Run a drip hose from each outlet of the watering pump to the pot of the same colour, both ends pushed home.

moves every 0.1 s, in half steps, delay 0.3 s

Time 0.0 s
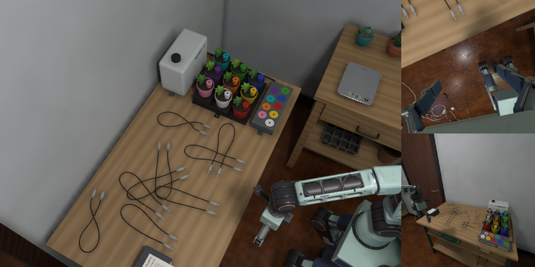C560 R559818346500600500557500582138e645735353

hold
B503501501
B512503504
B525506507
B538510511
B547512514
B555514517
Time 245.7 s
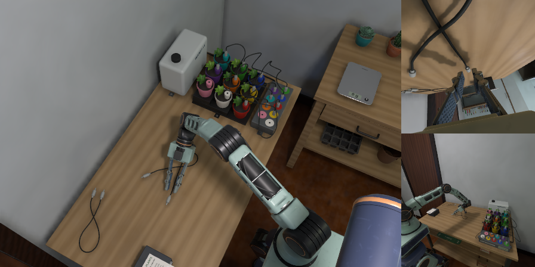C560 R472865399473564428594500465024e521760393

R495514482
R496510486
hold
R498504497
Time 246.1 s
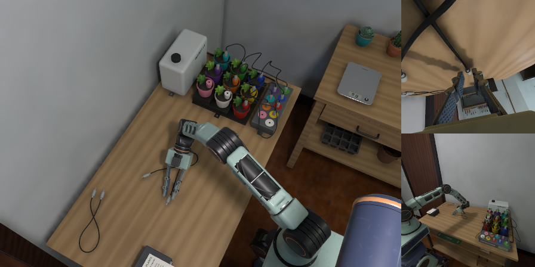C560 R470869394473563427594500465024e519762392

R499504498499500498490
R499504498500500500490
R499504498500500500490
R502502499500500500482
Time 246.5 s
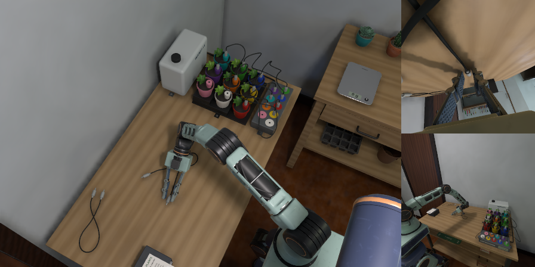C560 R470870392473563427594500465024e519762391

R502502499
hold
hold
hold
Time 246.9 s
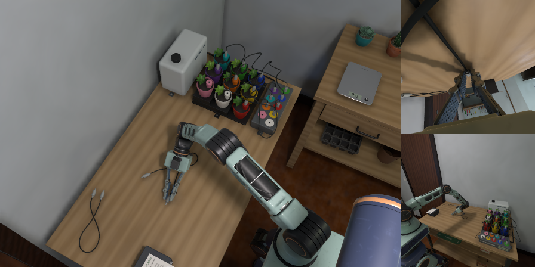C560 R469870392473563427594500465014e519762391

hold
hold
R504476502507496503500
R508448509514488507500
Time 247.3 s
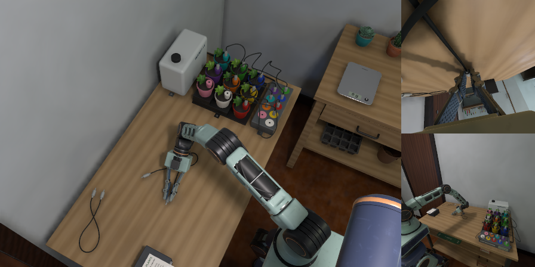C560 R470870392473563427594501465012e519762391

R519430521525472512500
R531432532529460514500
R536436536530454516500
R539440536531450518500
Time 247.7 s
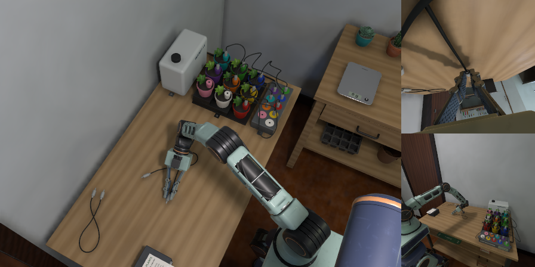C560 R470865393474566430595505469012e519755389

R539446536531450520500
R540448538529450522500
R541448540527450523500
R541448540526448524500e531444474
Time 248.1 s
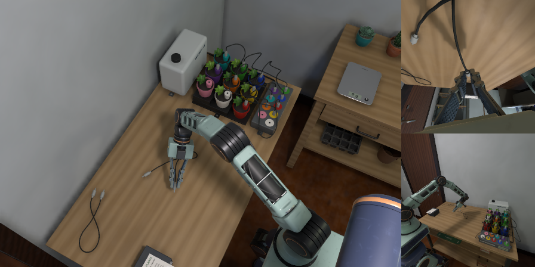C560 R477852399484577438598519498012e522740383

R542450537524448525500
R542452537525448527500
R543452539523448528500
R544450538521448527500
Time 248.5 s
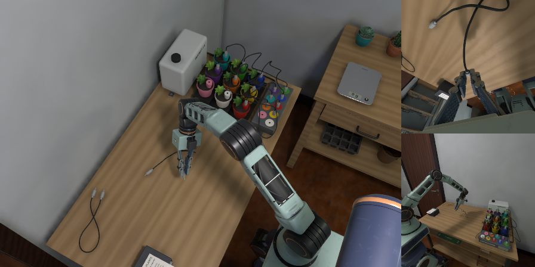C560 R487840408491588454584532544012e529727378

R543450539519446528500
R543452539517446529500
R546452539516446530500
R546454539514448532500
